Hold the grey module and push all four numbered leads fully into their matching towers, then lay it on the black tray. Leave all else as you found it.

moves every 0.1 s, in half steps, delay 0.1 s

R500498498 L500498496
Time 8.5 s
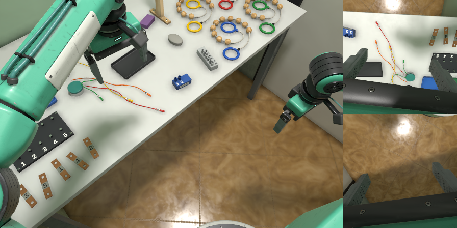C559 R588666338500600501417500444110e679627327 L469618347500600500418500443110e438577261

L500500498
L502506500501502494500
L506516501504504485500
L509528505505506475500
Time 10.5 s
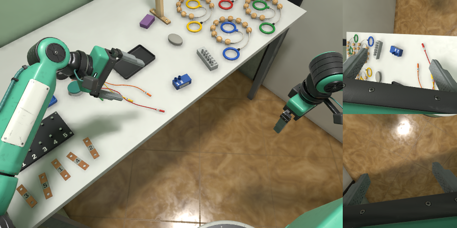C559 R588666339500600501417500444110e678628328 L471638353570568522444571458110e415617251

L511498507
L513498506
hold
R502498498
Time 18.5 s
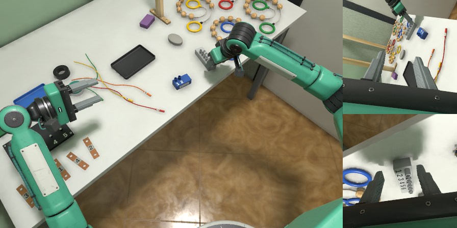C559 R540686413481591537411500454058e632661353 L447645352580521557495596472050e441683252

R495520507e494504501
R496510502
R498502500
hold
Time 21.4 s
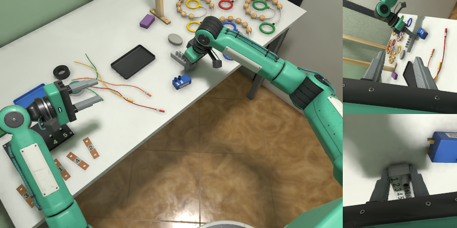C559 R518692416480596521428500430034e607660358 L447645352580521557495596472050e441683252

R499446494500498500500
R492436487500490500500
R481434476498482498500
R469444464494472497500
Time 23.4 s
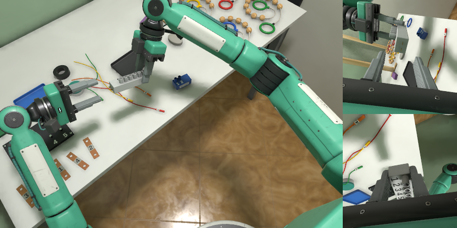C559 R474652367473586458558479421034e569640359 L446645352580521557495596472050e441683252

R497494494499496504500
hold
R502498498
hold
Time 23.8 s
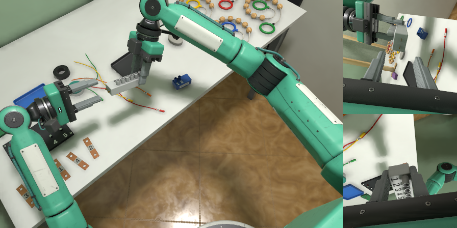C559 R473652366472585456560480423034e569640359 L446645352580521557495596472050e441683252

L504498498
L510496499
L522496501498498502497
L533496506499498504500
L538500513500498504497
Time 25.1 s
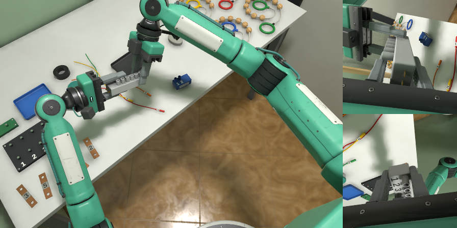C559 R473652366472585456560480423034e569640359 L465648363579523557494595471041e449685257

L504500500
L502498498
L502496498500500500460
hold
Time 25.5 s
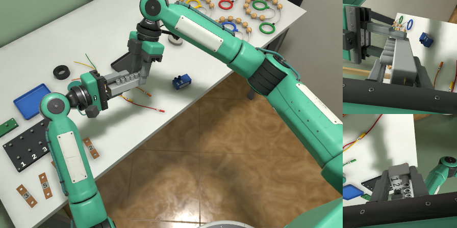C559 R473652366472585456560480423034e569640359 L466649364578523558494595471041e450685258

L500498498
hold
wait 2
R502498498500500500518
hold
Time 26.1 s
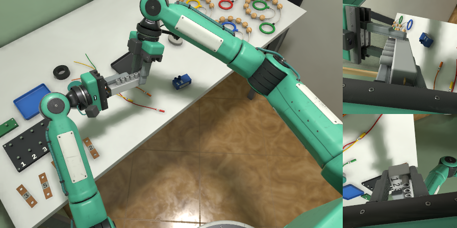C559 R473652366472585456560480423034e569640359 L466649364579523557494595471025e450685258

hold
hold
R504500500
R511502505
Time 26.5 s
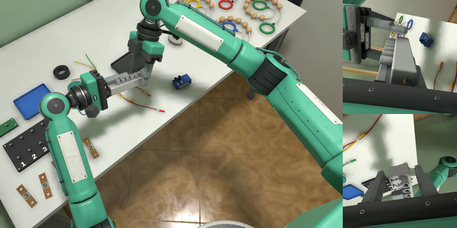C559 R473652366472585456560480423052e569640359 L466649364578523558494595471025e450685258

R522504513 L500498496498498498500
R535508524 L497496492496496497500
R542514531500504496494 L492496485491494493500
R543520535501510492500 L487494477487490490500
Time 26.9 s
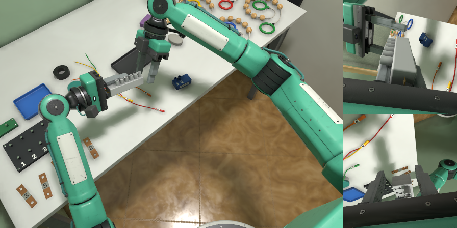C559 R479654370472585456560480423052e573641360 L466649363578523559496595468025e450686257

R530524533502518486489 L480492470482486484500
R513528523505528479500 L478492466477482481500
R496532517507540473494 L475492463475480477500
R485532510508546471500 L473492461477480477500
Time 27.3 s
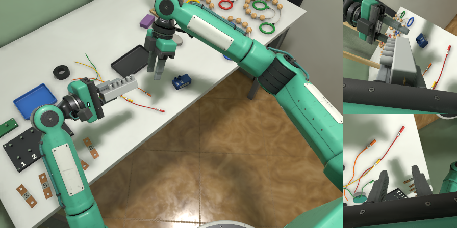C559 R484660377476590463542475413035e577642361 L461648357573523564512588454025e449689252

R479532507508548471495 L475492463479482476500
R479532509510550470500 L475492463479482474500
R479534509511552472495 L475492463478482472500
R479534507513552476500 L475492463478482472500
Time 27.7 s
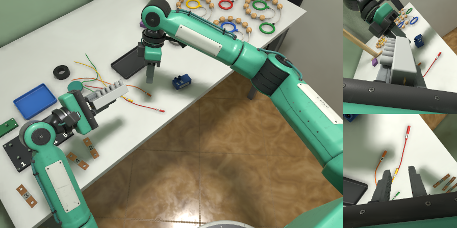C559 R480667380485596476501476403025e572641360 L455646349567521571536575444025e448694245

R481534506515552478494 L475492463480482472500
R481532508516554480500e467492490 L475492463480482472500
R481534508514550484500 L477492463480482472500
R483538508514544486500 L475492463482484472500
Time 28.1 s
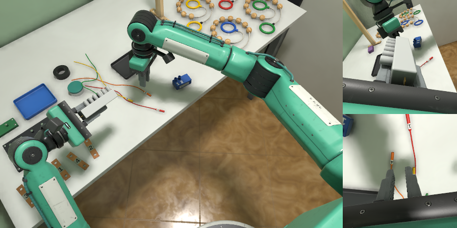C559 R474676382495600493456491411019e564640357 L449645340560519578561552440025e448699238

R486544504513534490500 L475492465484484470500
R492544503507524495500 L475492463484484470500
R498538500504514498500 L479490464486484471500e512514484
R500528500 L482492470489486473500
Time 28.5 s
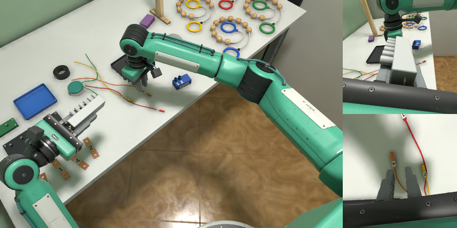C559 R472686383500600500439500421019e561643355 L443643332554516583577530444025e449702233

R502516500 L485494478491490479500
L490496483494494487500
R502498498 L497496490497498492500
L500496496
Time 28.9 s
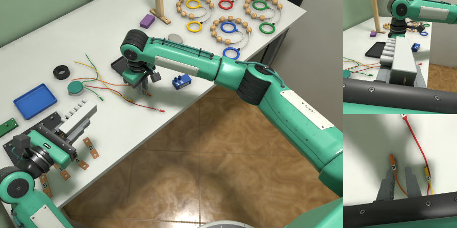C559 R472688383500600500438500421019e561644355 L441643328551514585583518447025e450703231

L502496498500500500500
hold
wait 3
R502498500 L502498502
hold
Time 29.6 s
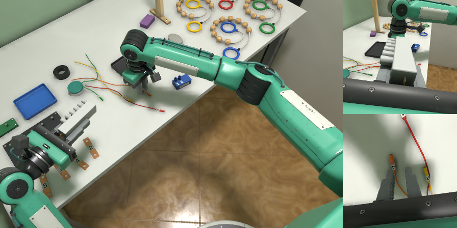C559 R472688383500600500439500421019e561644355 L441643328551513585583517447025e450703231

R502498500 L504496500
hold
hold
R504502501
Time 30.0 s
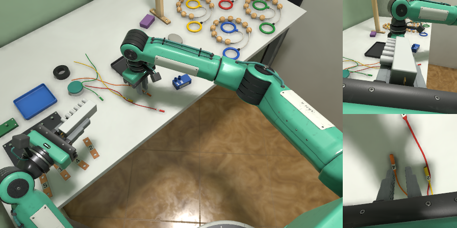C559 R472688383500600500439500421019e561644355 L441643329551513585583517447025e450703231

R505508505
R507514507
R507518507500502500500
R507516507
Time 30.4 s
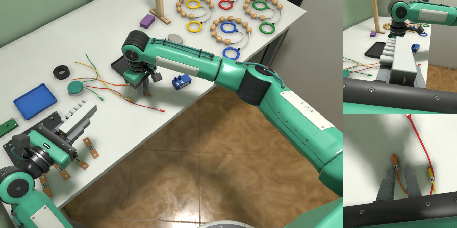C559 R473691385500600500438500421019e561645355 L441643329551513585583517447025e450703231

R504514503
R502510500
hold
R502500500
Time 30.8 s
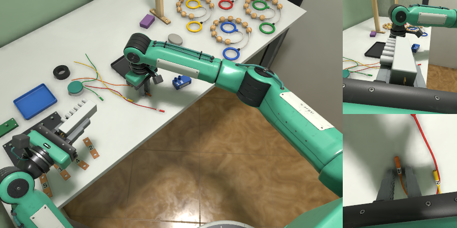C559 R474694386500600500438500422019e562647355 L441643329551513585583517447025e450703231

hold
hold
R502498498500500500481
hold
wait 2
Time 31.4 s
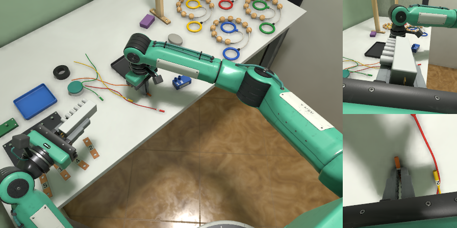C559 R474694386500600500438500422005e562647355 L441643329551513585583517447025e450703231

R504494498
R507488495
R517478488
R529468476
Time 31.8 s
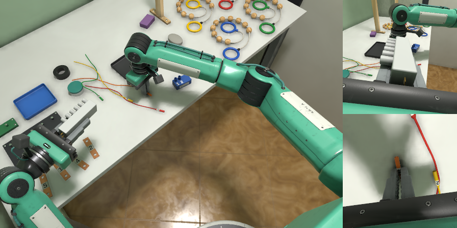C559 R475693385500600500438500422005e562647355 L441643329551513585583517447025e450703231

R544462464
R559458454e561498521
R558456446498500500500
R540454447494498503500
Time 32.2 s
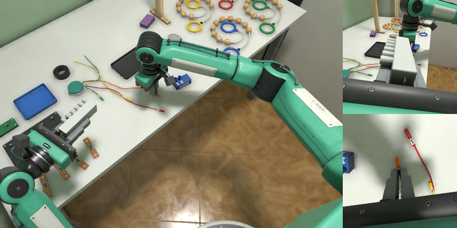C559 R484684377499600500438500422005e573647359 L441643329552513585583517447025e450703231

R508452449487496508500e517476510
R472448453481496512500e493468505
R444442459478494519500 L500498498
R427440461476494521500
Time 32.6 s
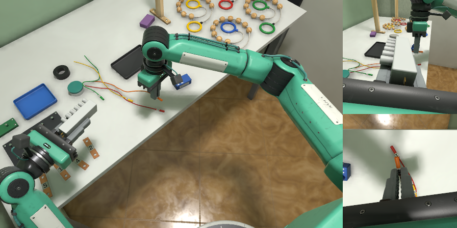C559 R483674366492599490440487421005e578643361 L441643329551514585583517447025e450703231

R417436462475494523500
R415436462475494523500
R417436462477494525500
R419436464477494525500
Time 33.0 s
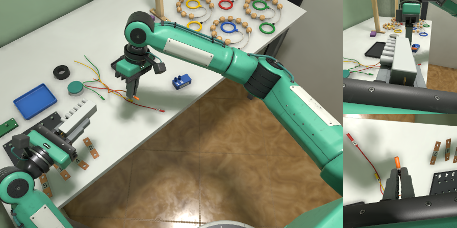C559 R462659357474591469450459423005e562640357 L441643329551514585583517447025e450703231

R419436464477494525500
R417434464477496525500
R417434464477496525500
R419434466477496527500e437474465
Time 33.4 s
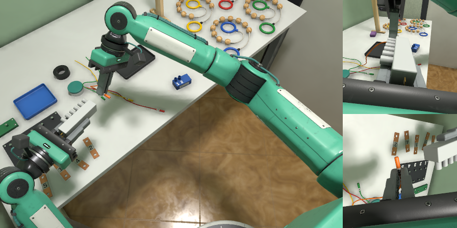C559 R446646351462580454461441430005e552638352 L441643328551514585583517447025e450703231

R423438465479496525500
R433446466481496523500
R445462464484498520500
R464480466490500513500
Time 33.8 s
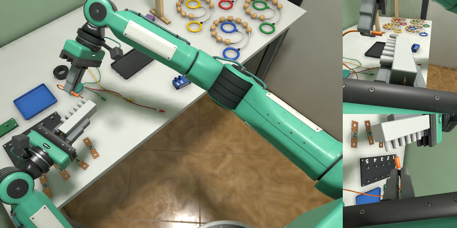C559 R429634343451564441475425439005e538632344 L441643328551513585583517447025e450703231

R480496468493500509500
R495508472
R501510478
R504508485
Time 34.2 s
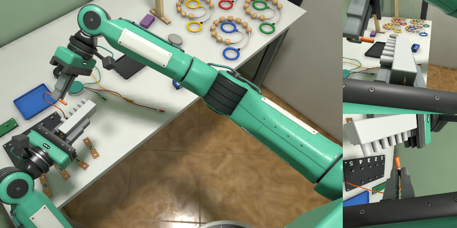C559 R425635337448559438479421442005e535635341 L441643328551513585583517447025e450703231

R503504492
hold
hold
hold
R507500495
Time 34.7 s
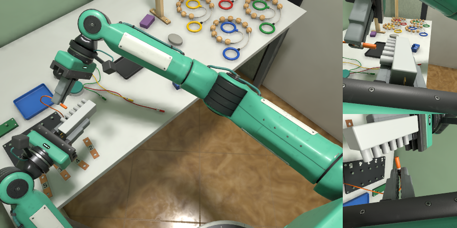C559 R425636335448559438479421442005e536637341 L441643328551513585583517447025e450703231

R513502492502502500500
R517504492
R517502492
R515500492
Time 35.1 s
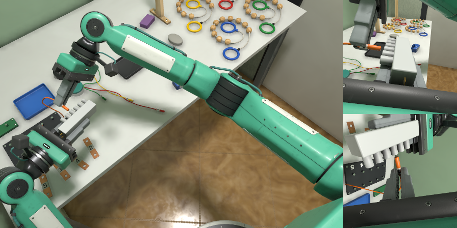C559 R426636334447560439479422442005e538639342 L441643328552513585583517447025e450703231

R511500495
hold
hold
hold
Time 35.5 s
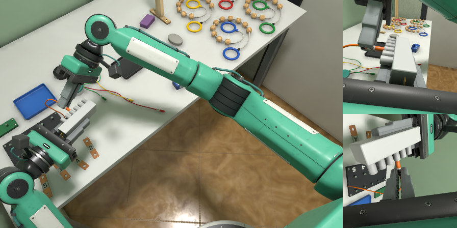C559 R428637333447560439479422442005e540641343 L441643328551513585583517447025e450703231

R505498495502500500500
R511498493
R517500490
R523502487
